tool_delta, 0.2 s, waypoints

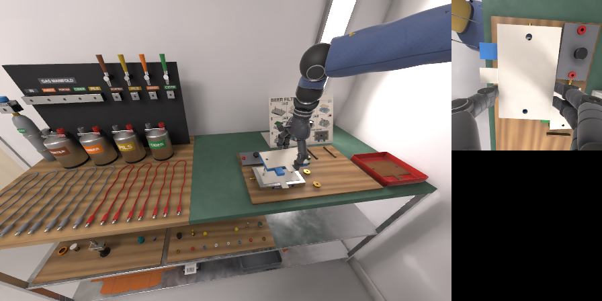R 270 396 504, 1 100 0, -13 0 99, 98, tips 0 -63 177, 15 58 178, -15 58 178. Base. Camera 540, 0 59 81, 100 0 0

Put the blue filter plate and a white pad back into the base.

R500500505500501500485t500522499i500481499m500482500 B500501500
